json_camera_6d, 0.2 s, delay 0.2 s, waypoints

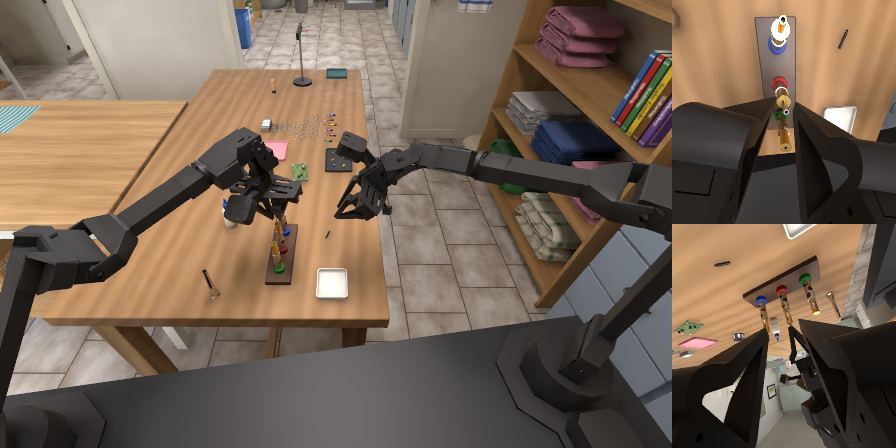R 8 -31 695, -68 42 60, -22 66 -72, 30. L -135 -16 748, 9 64 77, 95 17 -25, 18. Camera 649, 0 -71 -71
{"right": {"position": [0.008, -0.031, 0.695], "rotation": [0.701, 0.616, 0.360, -0.215, 0.664, -0.716], "gripper": 0.030}, "left": {"position": [-0.135, -0.016, 0.748], "rotation": [0.291, -0.754, 0.589, 0.952, 0.169, -0.254], "gripper": 0.018}}

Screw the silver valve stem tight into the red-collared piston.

{"right": {"position": [0.008, -0.031, 0.695], "rotation": [0.701, 0.617, 0.357, -0.217, 0.662, -0.717], "gripper": 0.030}, "left": {"position": [-0.135, -0.014, 0.749], "rotation": [-0.468, -0.650, 0.599, 0.879, -0.414, 0.238], "gripper": 0.018}}
